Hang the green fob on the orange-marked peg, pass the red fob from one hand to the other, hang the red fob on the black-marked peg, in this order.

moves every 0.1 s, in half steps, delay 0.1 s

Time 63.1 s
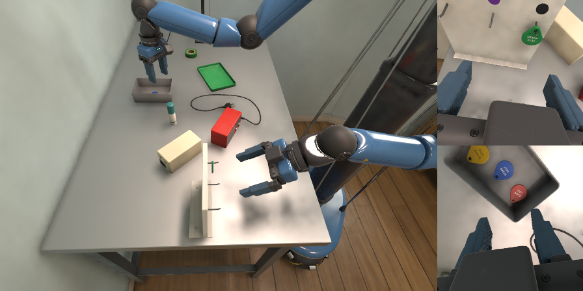C552 R450629426500600500554500584052e528583423 L519627320418557498497500600094e646604329

hold
L487502506500500500460
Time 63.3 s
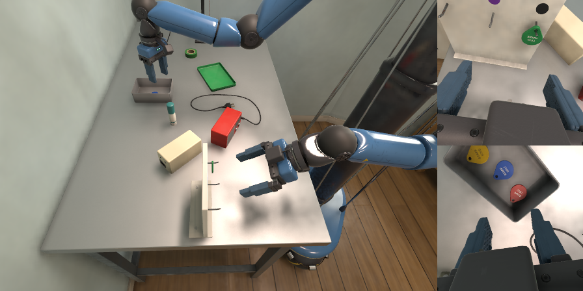C552 R450629426500600500554500584052e528583423 L519627320418557498497500600094e646604329

L472506512500500500460
L460508518500500500460
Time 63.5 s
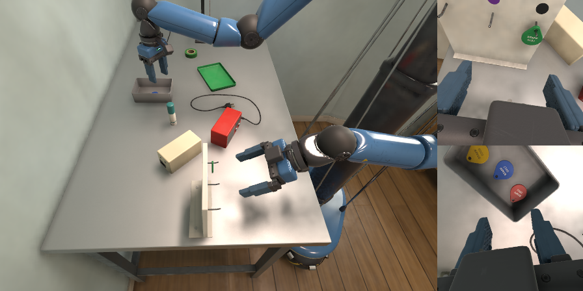C552 R450629426500600500554500584052e529583423 L517627321418557498497500600091e643604328

L452508521500498500462
L453508520
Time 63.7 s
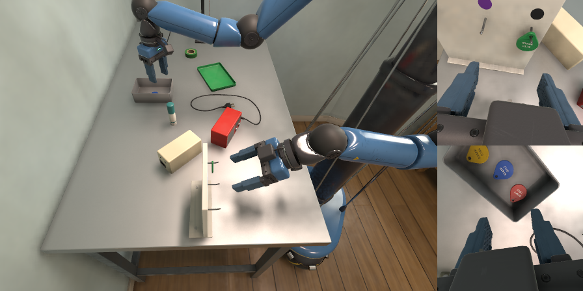C552 R450629426500600500554500584052e529583423 L512628323418557498497500600062e638604328

L458506517
L469504510
